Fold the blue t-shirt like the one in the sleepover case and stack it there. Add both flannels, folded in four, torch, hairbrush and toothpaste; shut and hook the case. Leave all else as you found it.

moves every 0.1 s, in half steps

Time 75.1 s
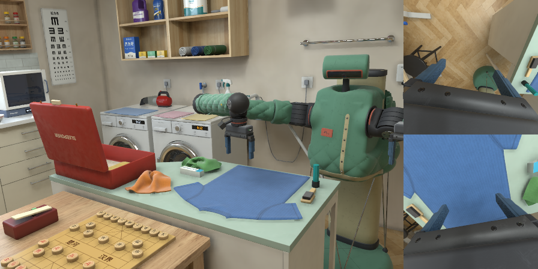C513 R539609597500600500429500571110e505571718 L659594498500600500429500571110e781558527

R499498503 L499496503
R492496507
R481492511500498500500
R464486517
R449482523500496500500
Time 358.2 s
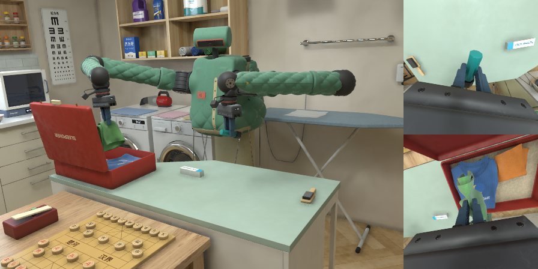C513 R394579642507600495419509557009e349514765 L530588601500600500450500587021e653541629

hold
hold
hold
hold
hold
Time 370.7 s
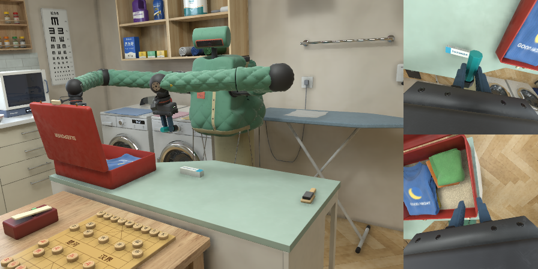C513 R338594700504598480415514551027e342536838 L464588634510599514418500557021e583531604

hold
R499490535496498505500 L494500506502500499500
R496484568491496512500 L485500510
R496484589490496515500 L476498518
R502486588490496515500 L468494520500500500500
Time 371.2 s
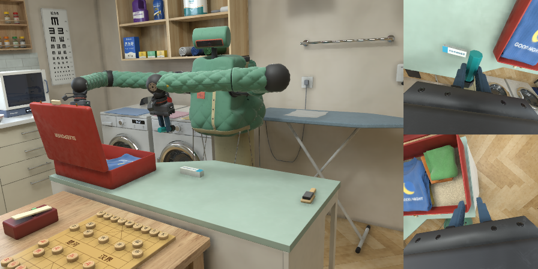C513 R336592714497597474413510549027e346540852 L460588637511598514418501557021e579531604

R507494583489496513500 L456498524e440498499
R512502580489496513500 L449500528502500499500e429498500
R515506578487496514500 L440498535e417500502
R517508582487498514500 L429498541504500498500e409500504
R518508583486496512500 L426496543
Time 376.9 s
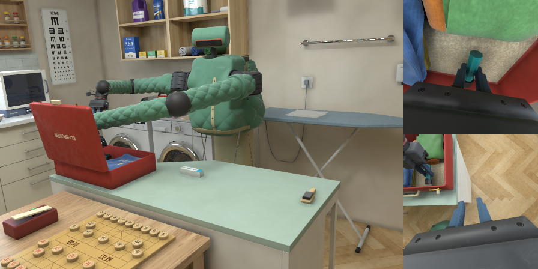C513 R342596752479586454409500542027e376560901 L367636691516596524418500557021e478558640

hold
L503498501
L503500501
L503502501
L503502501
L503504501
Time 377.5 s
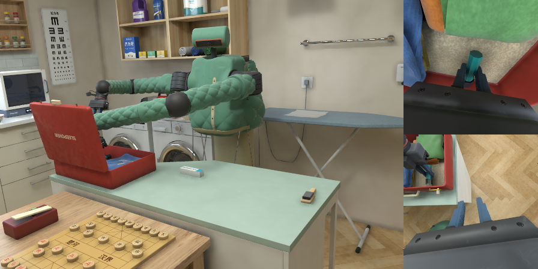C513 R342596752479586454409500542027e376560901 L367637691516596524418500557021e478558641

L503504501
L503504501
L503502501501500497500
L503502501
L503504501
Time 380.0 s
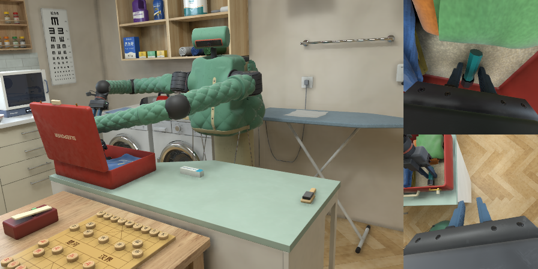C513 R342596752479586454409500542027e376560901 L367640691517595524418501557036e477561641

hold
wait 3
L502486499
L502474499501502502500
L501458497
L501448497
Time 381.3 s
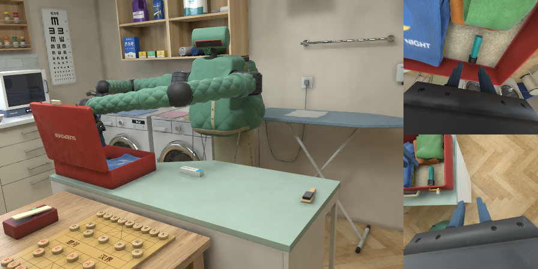C513 R343596752479587454409500542027e376561901 L369613687516596523418500558036e481547637

L508474498
hold
hold
hold
hold
hold
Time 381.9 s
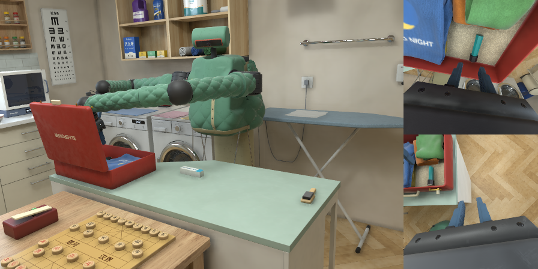C513 R342596752479586454409500542027e376561901 L369612687516596523418500558036e481544637

L504496500
L504496500
hold
hold
L521458488499500503503
L542422477
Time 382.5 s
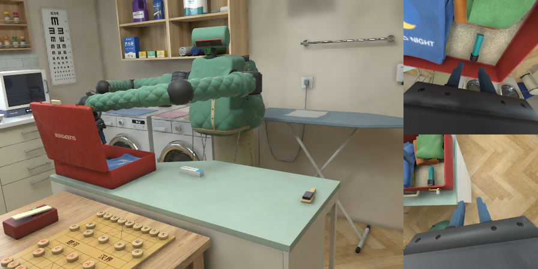C513 R342596752479586454409500542027e376561901 L371610687516596523418500558036e483543636

L563412465497500504500
L577430462496500502500
L587456455e567474456
Re493496492 L592476452498500501500
L597486449
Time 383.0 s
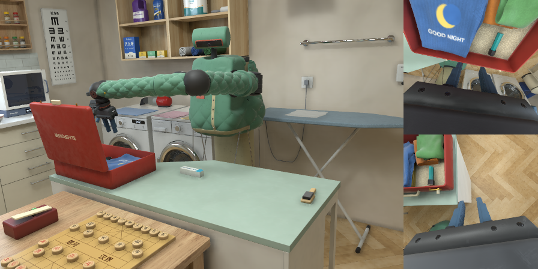C513 R343596752479586454409500542027e376561901 L388595677514597520418499558039e503533622

L598488451498500501500
L601494451
L601490451498500501500
L598490451e589498467
Re493492495 L600490450497500499500
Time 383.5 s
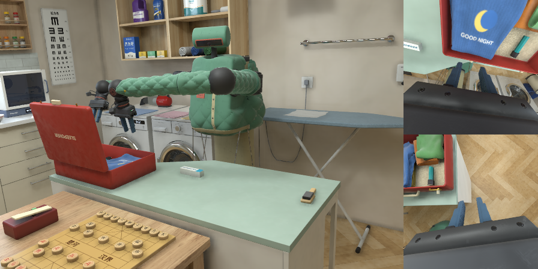C513 R343596752479586454409500542027e376561901 L416593663512598519418499558039e529532610

L598490451497500499500
L597488452498500501500
L600492450
L598492451498500501500e593502486
L598492451e594502489
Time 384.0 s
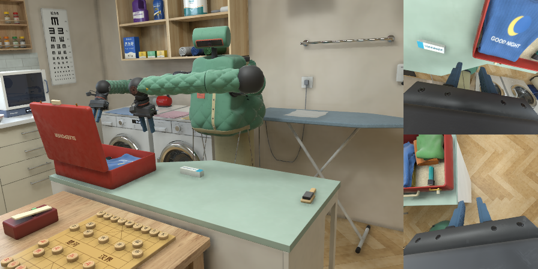C513 R343596752479586454409500542027e376560901 L441591649511598517418499557039e557531604

L598490451498500501500e595502494
L597490452e597504497
L598490451498500501500e597504502
L600492450e599508505
L600494450497500499500e598512508
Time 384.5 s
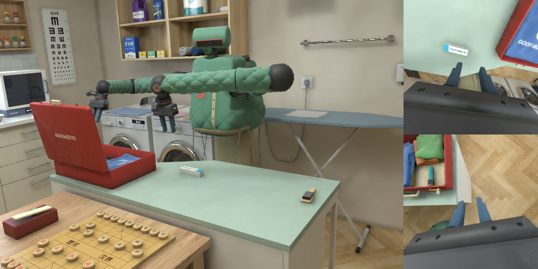C513 R342596752479586454409500542027e376560901 L464590638510598516418499557039e586531604

L598498451497500499500e594510513
L598502451e595514516
L600506450498498501500e598516521
L597508452e593516524
L596510450500498500500e585518526
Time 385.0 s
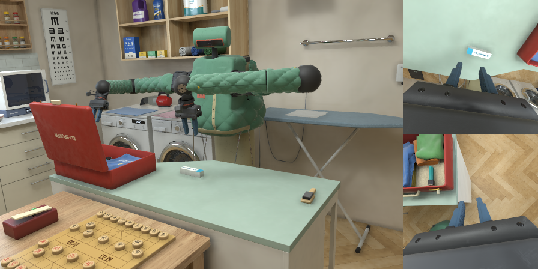C513 R343596752479586454409500542027e376560901 L492591623509599514418499557039e614535609

L597512452500498500500e587522530
L600514450e587520534
L597514452497498499500e581518535
L596512450497496499500e577518537
L597512452e574520539
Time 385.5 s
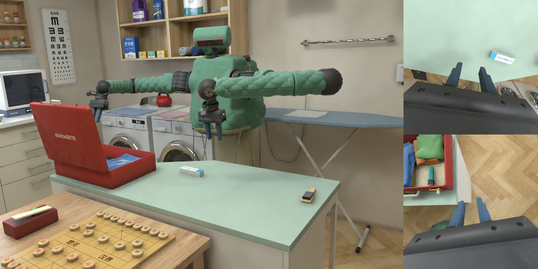C513 R343596752479586454409500542027e376560901 L515594611508599513417499555039e638540620

L597510449500498500500e571514543
L597512452500498500500
L598512451498498501500
L596510450498498501500
L597512449
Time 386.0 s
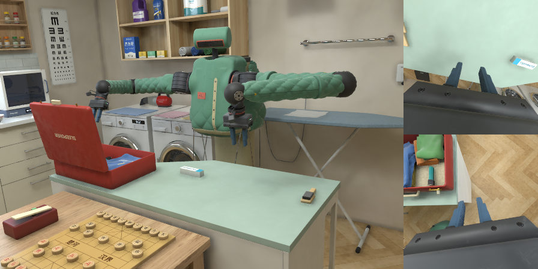C513 R343596752479586454409500542027e376561901 L542598596507599513415499553039e657545632

L598512451499498498500e546512539
L598512451e545506541
L597512452497498499500
L597514452498496501500
L595514453
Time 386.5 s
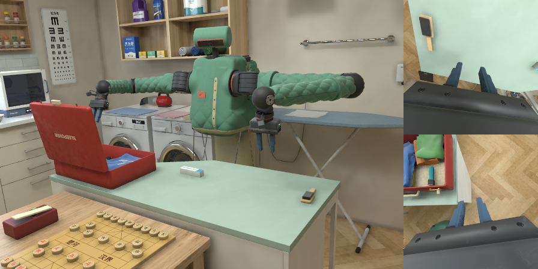C513 R343596752479586454409500542027e376560901 L567602583507599513414499551039e670548644

L595524453
L588536456497498499500
L584550458
L577558465
L568560470
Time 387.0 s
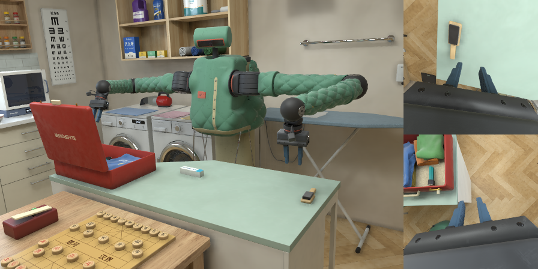C513 R343596752479586454409500542027e376560901 L589612572506599512414499550039e677550652

L556552476
L546544479
L539538483
L528526489
L521516493
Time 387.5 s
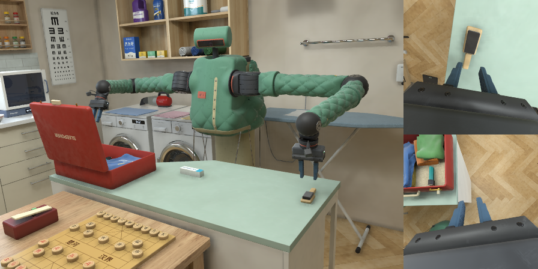C513 R343596752479587455409500542027e376560901 L602625566506599512414499550039e679551654

L512508498
L503500501
hold
hold
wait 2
L499496503
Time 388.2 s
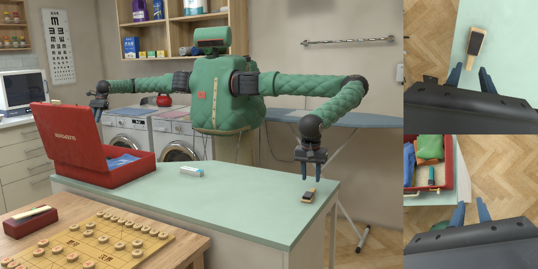C513 R343596752479587455409500542027e375560901 L604627565507599512413500550039e679551655

L496496502
hold
L497498504
hold
hold
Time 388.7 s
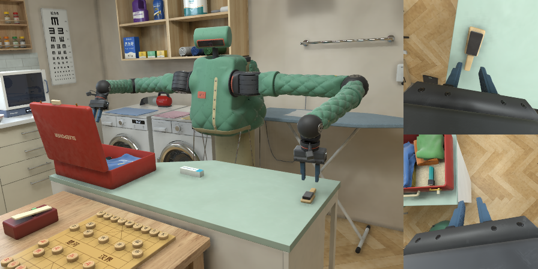C513 R343596752479587455409500542027e376560901 L603627565507599512414500550039e679551655

L501502502
L501510502
L502518504
L503524505
L506534506
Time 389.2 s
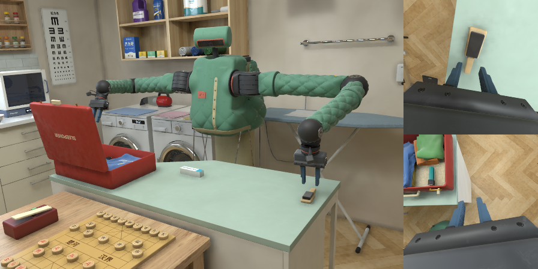C513 R343596752479587455409500542027e376560901 L603632566507599512413500550039e679552654

L506540506
L504536507
L503530505
L502520504
L502512504
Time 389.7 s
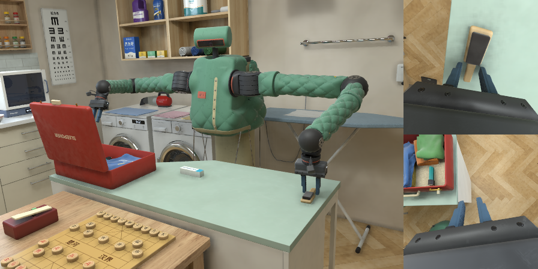C513 R343596752479587455409500542027e376560901 L604641566507599512413500550039e678552654

L502504504
hold
L499498503
hold
hold
hold
L501496502500500500461
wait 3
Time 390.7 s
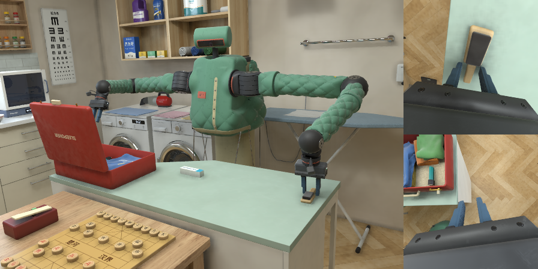C513 R343596752479586455409500542027e376560901 L605641567507599512413500550038e678552654

hold
hold
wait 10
L498486501
L498474501
L498460501
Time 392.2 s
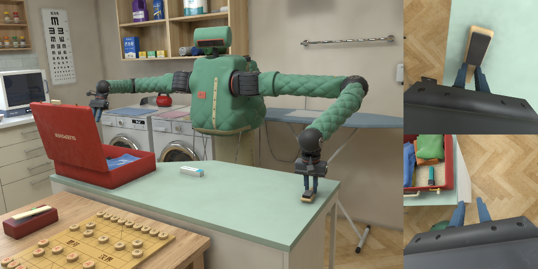C513 R343596752479587455409500542027e376560901 L604639566507599512413500550019e679552654

L496448502499500498500
L489436504
L477428508
L463422516
L449420523
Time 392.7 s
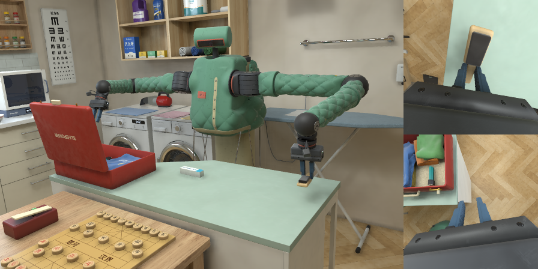C513 R343596752479586455409500542027e375560901 L600623568507599512414501550019e679551655

L438422529
L431428533
L427434538
L422444541502502499500
Re494498497 L417456543e468488463
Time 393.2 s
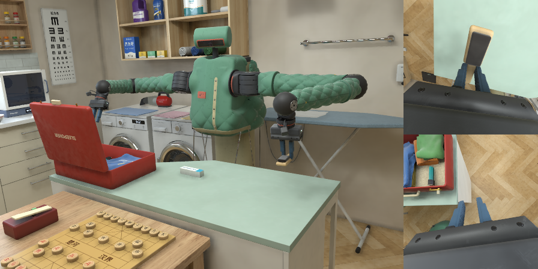C513 R343596752479587455409500542027e375560901 L581606576508599512414501551019e675550650

L413470545501502502500e464486463
L408478548e460486460
L410488552500502500500e459488459
L411488551500502500500
L409488550
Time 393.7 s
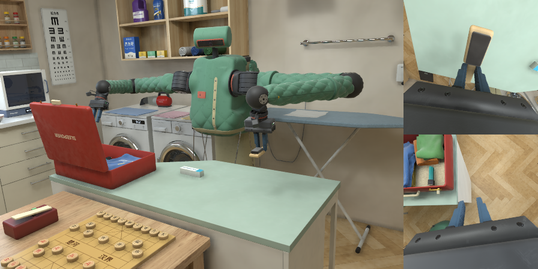C513 R343596752479587455409500542027e376561901 L558601589508599511415501552019e666547640

L411490549501502502500
L411490549
L412488548501502502500e436484450
L411488551e435480451
L413490550500502500500
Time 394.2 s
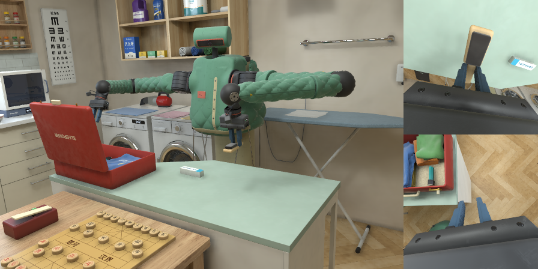C513 R343596752479587455409500542027e376561901 L534599601508599512415500553019e652543628

L411490549500504500500
L412488548
L412490548
L414490547501502502500e417486457
L412488548e413482458
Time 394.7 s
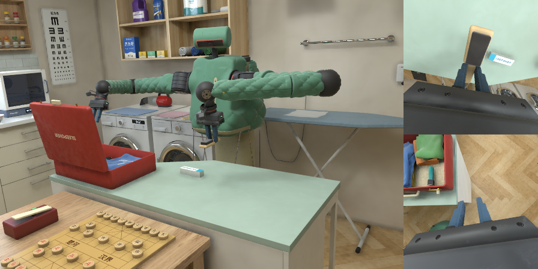C513 R342596752479587455409500542027e376561901 L510597614509599512417501555019e632540616

L413488550e408482461
L413490550500502500500e405488463
L412488548e399488466
L412490548498502501500e401490470
L414492547499502503500e395490475
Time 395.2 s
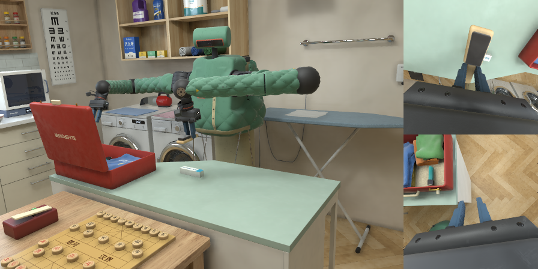C513 R342596752479587454409500542027e376561901 L486594626509599511418501557019e607535607

L415494549501502502500e399492478
L413496550e392494482
L413498550e394498485
L413500550e394498490
L414500552e388496495
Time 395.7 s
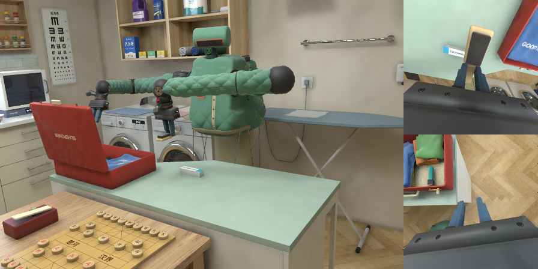C513 R342596752479587454409500542027e376561901 L463594639509599512418501557019e581533603

L412500552e385498499
L416500551e390502503
L414500552e390500508
L414500552
L414500552
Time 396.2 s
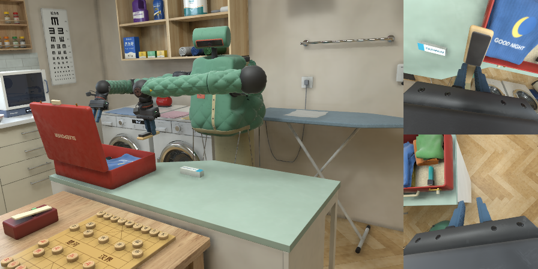C513 R342596752479587454409500542027e376561901 L439595653509599512418501557019e553532605

L414500552
L416500551e393504525
L416500551e397498529
L418500550
L416500551
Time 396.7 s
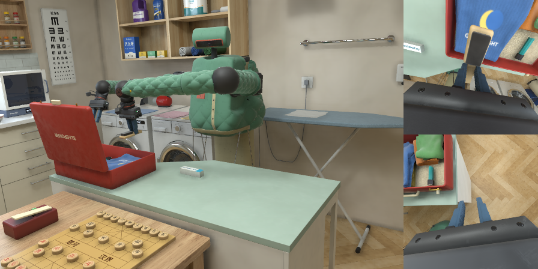C513 R342596752479587455409500542027e376561901 L416596666509599512418501557019e527532611

L415500549
L416506551e399510544
L418520550e402516547
L424532548e408524548
Re494494497 L436544542
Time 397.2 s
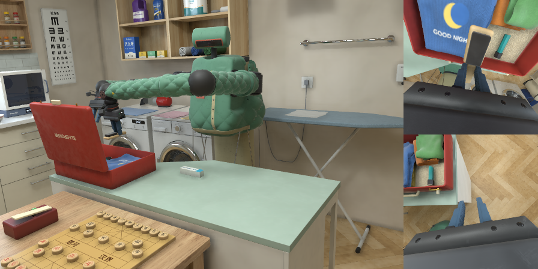C513 R342596752479587454409500542027e376561901 L393600679509599512418501557019e504534622

L449544532
L465540524
L475538521
L481528515
L488518511
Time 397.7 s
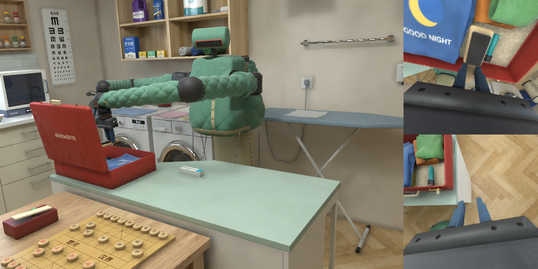C513 R343596752479586454409500542027e376560901 L383611686509599512418500557019e493541628

L494508506
hold
hold
L504498500
hold
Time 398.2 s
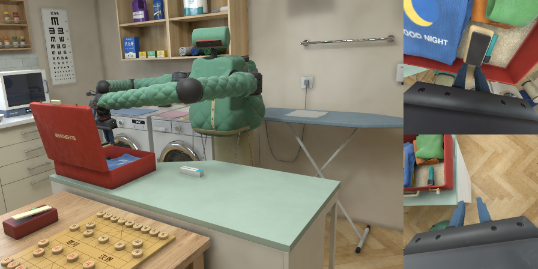C513 R342596752479586454409500542027e376560901 L382613687509599512418500557019e492542628

hold
L504496500
L506498499
hold
hold
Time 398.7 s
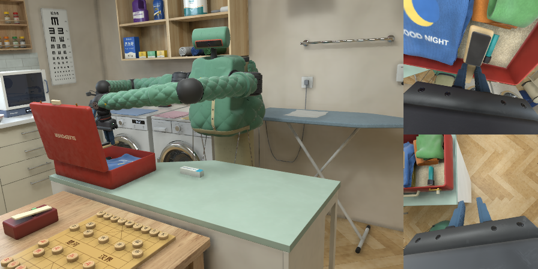C513 R342596752479586454409500542027e376560901 L382613686509599512418500557019e493542628

L503496501
hold
L503500501
L503508501
L503518501
L502526499
L502536499
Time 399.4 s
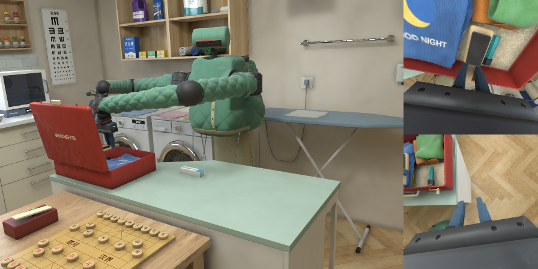C513 R342596752479586454409500542027e376560901 L382618686509599512418501557019e492545628

L503546501e486530508
Re494498494 L503552501e485530510
L502554499
L502554499
L500540500499500503500
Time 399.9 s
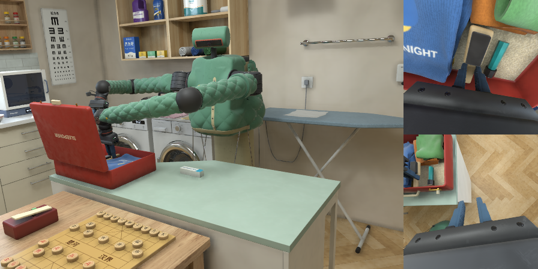C513 R342596752479586454409500542027e376560901 L382632686509599512418500557019e491552629

L503532501
L503524501
L503516501
hold
hold
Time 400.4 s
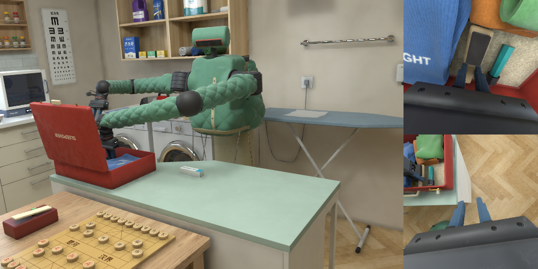C513 R342596752479586454409500542027e376560901 L382638686508599511418500557019e491556629

hold
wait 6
L502498499
L502502499
L503504501
L503502501
